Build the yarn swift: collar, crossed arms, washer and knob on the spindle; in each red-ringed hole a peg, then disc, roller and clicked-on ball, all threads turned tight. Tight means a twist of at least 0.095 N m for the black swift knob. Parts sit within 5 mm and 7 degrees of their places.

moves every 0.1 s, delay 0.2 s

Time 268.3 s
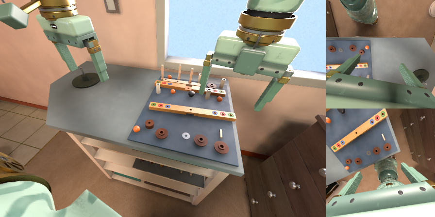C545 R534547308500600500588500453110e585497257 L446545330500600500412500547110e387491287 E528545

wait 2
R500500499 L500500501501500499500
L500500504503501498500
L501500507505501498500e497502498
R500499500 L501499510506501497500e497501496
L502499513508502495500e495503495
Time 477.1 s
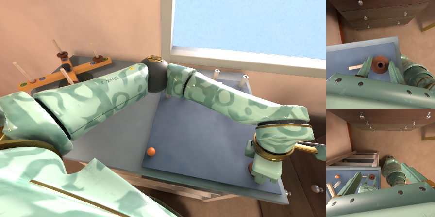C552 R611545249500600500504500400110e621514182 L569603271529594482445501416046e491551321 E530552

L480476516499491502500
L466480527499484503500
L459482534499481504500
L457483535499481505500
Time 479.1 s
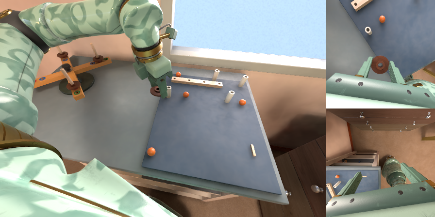C552 R611545250500600500504500400110e621514182 L492572327515599508558498419046e413531332 E530552

L448491520501480502500
L448491519502480502500
L448492518502480502500
L448492517502480502500
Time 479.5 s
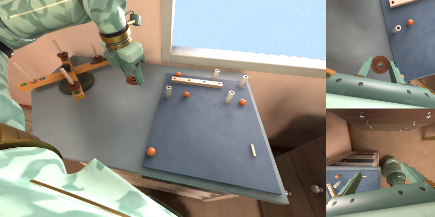C552 R611545250500600500504500400110e621514182 L472568336510599513579500439046e396530322 E530552

L447493515502480501500
L446494514503479501500
L445495513503480501500
L444495513503480501500
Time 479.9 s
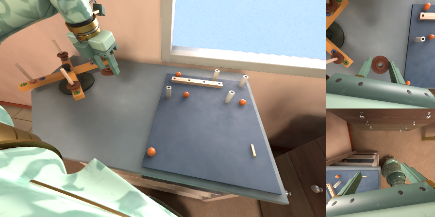C552 R611545250500600500504500400110e621514182 L451564344504598517593503464046e383532310 E530552

L445495511503480501500
L444496510503480502500e485507473
L443497509504480501500
L443497508504480501500
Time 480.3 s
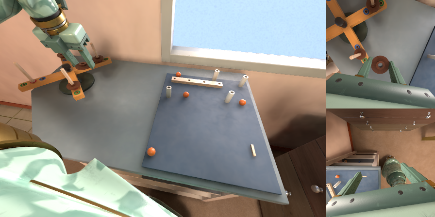C552 R611545250500600500504500400110e621514182 L428562349498598522600504491046e374534296 E530552

L443497506504480501500
L443497506504480501500
L443498506504480501500
L442497507504480501500e495495481
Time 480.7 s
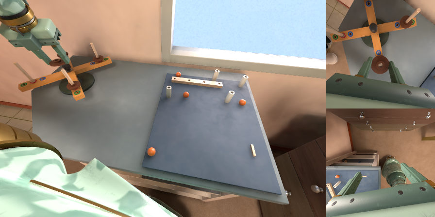C552 R612545250500600500504500400110e621514182 L405561352491596525598504520046e369536285 E530552

L442497507505480501500e496493483
L445498506505481501500e497496486
L458504504504485501500e498501491
L473508502502490501500e499504495
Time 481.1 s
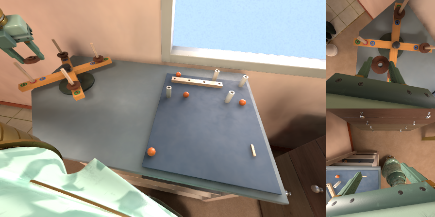C552 R612545250500600500504500400110e621514182 L385560355484595526590503543046e367535277 E530552

L487507501501495501500
L495503500
hold
hold
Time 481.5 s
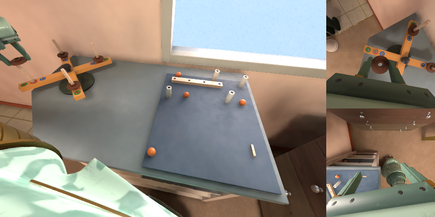C552 R612545250500600500504500400110e621515182 L370562356479594527580501560046e366536274 E530552

hold
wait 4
L491499503
L483499506
L479500507
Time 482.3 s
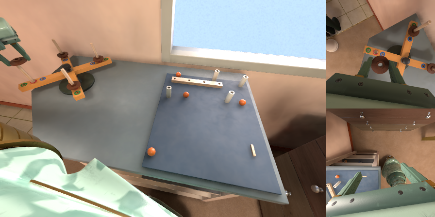C552 R612545250500600500504500400110e621514182 L370563357478594527580501560046e366536274 E530552

L481501506
L488504504
L495507502
L499509500
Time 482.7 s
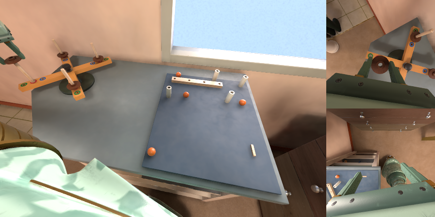C552 R612545250500600500504500400110e621514182 L362563359479594527580501560046e367535275 E530552

L500509499
hold
hold
L500500500
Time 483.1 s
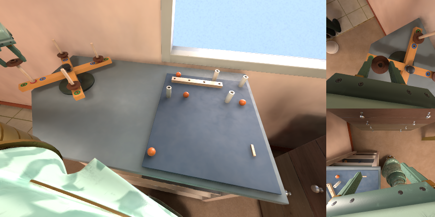C552 R612545250500600500504500400110e621514182 L361566360478594527580501560046e366536275 E530552

hold
L500501500
L499507499
L499514499
L499520499e500511497
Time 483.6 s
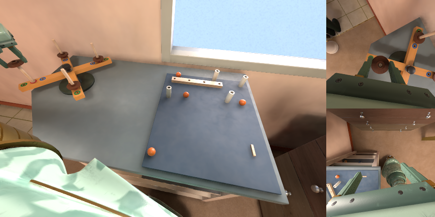C552 R612545250500600500504500400110e621514182 L361567360479594527580501560046e366536275 E530552

L500524499e500512497
L500525499
L500522499
L499520499
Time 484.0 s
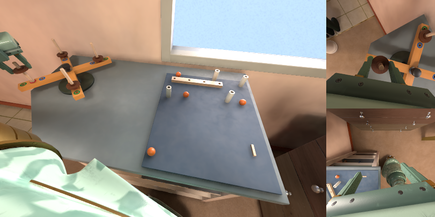C552 R611545249500600500504500400110e621514182 L360574359478594527580501560046e366540273 E530552

L499516499
L500510499
L500503499500499500516
hold
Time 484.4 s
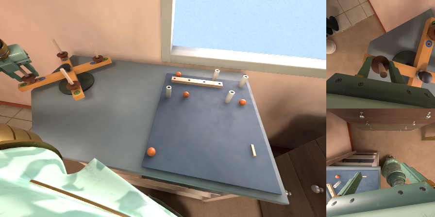C552 R611545249500600500504500400110e621514182 L360583359478594527580501560046e366542272 E530552

L500500500500500500500
L500500500
hold
hold
L500488500
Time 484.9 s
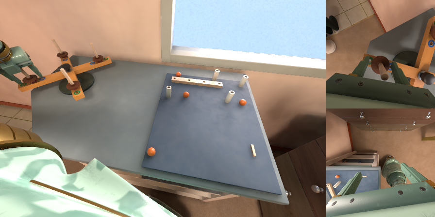C552 R611545249500600500504500400110e621514182 L360584359478594527580501560062e366542272 E530552

L500475500
L501459500500501500500e500488505
L505450499500502500500e501488510
L517449499500505500500
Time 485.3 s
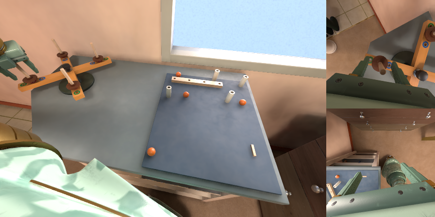C552 R611545249500600500504500400110e621514182 L360579359478594527580501560062e366540272 E530552

L531457499500509500473
L545474499500512500500
L555489499500515500500
L559500499499516500500e502502510
